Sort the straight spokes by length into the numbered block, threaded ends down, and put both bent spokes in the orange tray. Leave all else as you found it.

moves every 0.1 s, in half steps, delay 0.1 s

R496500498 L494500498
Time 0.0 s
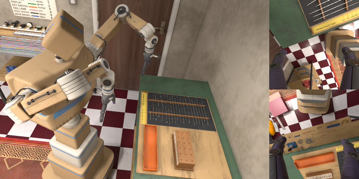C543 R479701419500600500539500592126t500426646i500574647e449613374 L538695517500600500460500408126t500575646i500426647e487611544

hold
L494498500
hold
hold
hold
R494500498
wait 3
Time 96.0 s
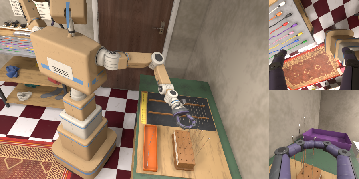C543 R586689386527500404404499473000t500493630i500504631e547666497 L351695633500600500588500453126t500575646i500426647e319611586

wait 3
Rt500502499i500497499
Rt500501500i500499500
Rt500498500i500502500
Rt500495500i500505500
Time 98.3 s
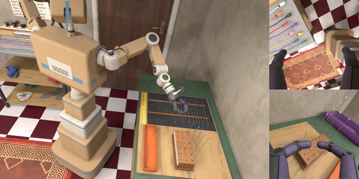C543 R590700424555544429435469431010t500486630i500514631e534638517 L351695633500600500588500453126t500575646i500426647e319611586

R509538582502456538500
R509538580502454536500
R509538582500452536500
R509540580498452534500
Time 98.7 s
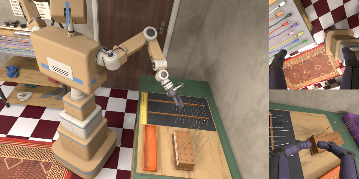C543 R592708442560560447469457415010t500486630i500514631e531631518 L350695633500600500588500453126t500575646i500426647e319611586

R509542580496450534500e488488507
R507542576496450532500
R507542576496448530500
R507542576496448528500
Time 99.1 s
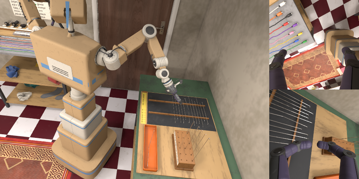C543 R594718462559574469517451414010t500486630i500514631e530629518 L350695633500600500588500453126t500575646i500426647e319611586

R507544576494446528500
R507546578494446528500e504512502
R507546576494446528500e508518499
R507546576494444528500
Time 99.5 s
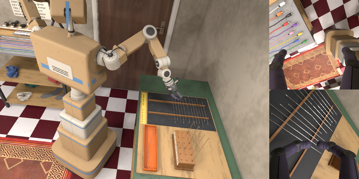C543 R596728479552584486556454431010t500486630i500514631e532631517 L351695633500600500588500453126t500575646i500426647e319611586

R505548574492442529500
R505548572490444527500
R503550572488444527500
R503550572486444527500
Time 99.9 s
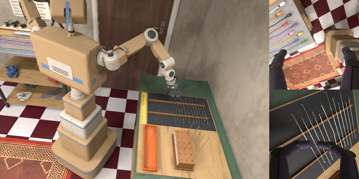C543 R597737493539592497583463459010t500486630i500514631e534638518 L351695633500600500588500453126t500575646i500426647e319611586

R502544562488450525500
R499532546489462519500
R498518524493478510500
R497508510
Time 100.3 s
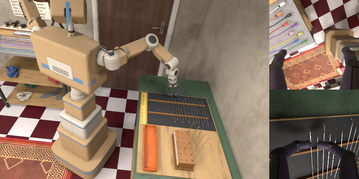C543 R597746506524597497597476492010t500486630i500514631e535646518 L351695633500600500588500453126t500575646i500426647e318611586

hold
hold
hold
R498514496502498500500e506516496
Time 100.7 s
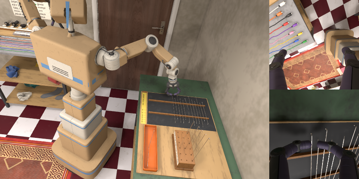C543 R597746506524597498597476492010t500486630i500514631e535646518 L351695633500600500588500453126t500575646i500426647e318611586

R496530496e508524495
R496532496
R498522498
R498510496
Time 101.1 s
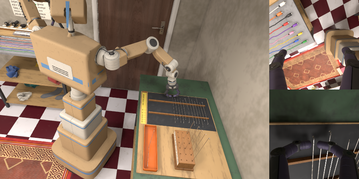C543 R597752506524597498597476493010t500486630i500514631e537650517 L351695633500600500588500453126t500575646i500426647e318611586

hold
hold
R496498498t500506500i500494500
hold
Ri500494499
